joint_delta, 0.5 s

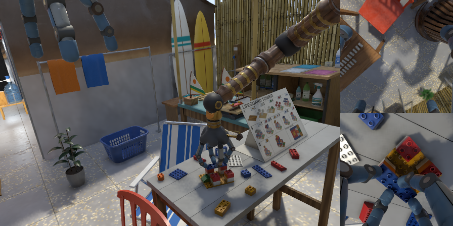R joints 38 67 -123 99 59 -64 10, 549 -121 66, 0 0 -100, 43 90 0, 76, tips 0 -48 177, 17 -1 178, 0 48 177, -19 -1 178. L joints -27 106 70 135 -116 -92 -21, 367 479 633, 0 0 -100, 0 -100 0, 195, tips 0 110 179, 110 0 179, 0 -110 179, -110 0 179. Torso joints 586. Base. Camera -65 572 642, 75 -57 -33, -63 -77 -10

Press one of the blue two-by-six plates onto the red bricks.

R503505503513500491506511t500493502i537501502m500507502r467501502 L501502498502498500497500 B500500500
